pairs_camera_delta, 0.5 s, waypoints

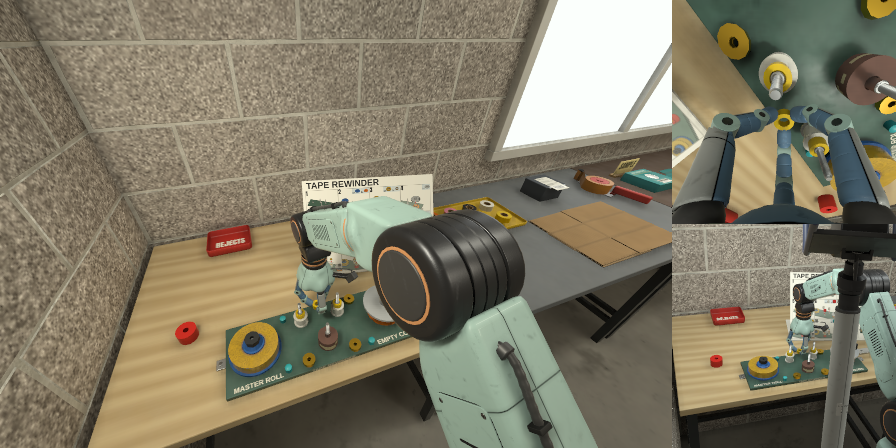R -49 211 704, 0 82 58, -64 44 -62, 19, tips 0 -17 146, 14 8 146, -16 10 146. Base. Camera 619, 0 -81 -58

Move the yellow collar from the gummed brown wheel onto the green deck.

position x=+0 y=+18 z=+12 rotation rx=+0.2 ry=+0.0 rz=+0.1 grip=-15 thumb thumb_x=+0 thumb_y=+5 thumb_z=-2 index index_x=-9 index_y=-4 index_z=-4 middle middle_x=+8 middle_y=-5 middle_z=-3 | base forward=+0 left=+0 turn_left=+0.0
